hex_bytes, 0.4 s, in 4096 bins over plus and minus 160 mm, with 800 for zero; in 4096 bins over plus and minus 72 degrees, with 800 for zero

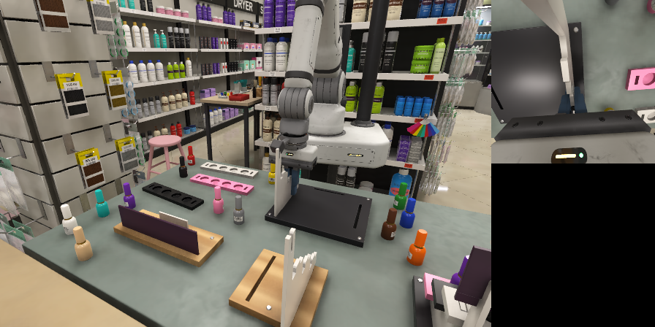R 115 331 630, 1 100 0, -88 0 47, 5. Base. Camera 366, -1 38 93, 100 1 0

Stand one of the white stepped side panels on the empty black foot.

800800800800800800D0E800800800
